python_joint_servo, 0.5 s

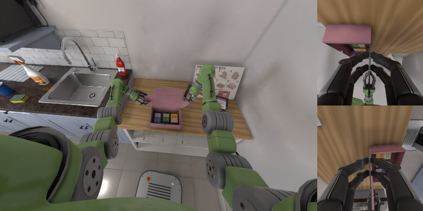R joints -3 36 42 25 60 -128 -131, 655 -108 997, -2 24 -97, -100 -4 1, 0, tips 18 -9 147, 18 7 147, -18 8 147, -18 -8 147. L joints 20 39 18 27 94 -123 -151, 630 194 941, 5 -80 -60, 100 8 -1, 0, tips 18 7 147, 18 -8 148, -18 -8 148, -18 7 148. Torso joints 764. Base. Camera 109 14 1602, 59 10 -80, 17 -99 0
right.servo_j([-0.048, 0.621, 0.729, 0.440, 1.049, -2.233, -2.278])
right.gripper.move(0.000)
right.move_thumb(0.018, -0.009, 0.147)
right.move_index(0.018, 0.007, 0.147)
right.move_middle(-0.018, 0.008, 0.147)
right.move_ring(-0.018, -0.008, 0.147)
left.servo_j([0.353, 0.687, 0.316, 0.471, 1.639, -2.154, -2.634])
left.gripper.move(0.000)
left.move_thumb(0.018, 0.007, 0.147)
left.move_index(0.018, -0.008, 0.148)
left.move_middle(-0.018, -0.008, 0.148)
left.move_ring(-0.018, 0.007, 0.148)
torso.move(0.764)
base.move(0.000, 0.000, 0.000)

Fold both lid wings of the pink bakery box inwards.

right.servo_j([-0.048, 0.576, 0.780, 0.450, 1.047, -2.232, -2.208])
right.move_thumb(0.018, 0.025, 0.123)
right.move_index(0.018, -0.035, 0.112)
right.move_middle(-0.018, -0.036, 0.111)
right.move_ring(-0.018, 0.036, 0.111)
left.servo_j([0.363, 0.474, 0.477, 0.616, 1.642, -2.112, -2.527])
left.move_thumb(0.018, -0.025, 0.124)
left.move_index(0.018, 0.036, 0.111)
left.move_middle(-0.018, 0.036, 0.110)
left.move_ring(-0.018, -0.038, 0.110)
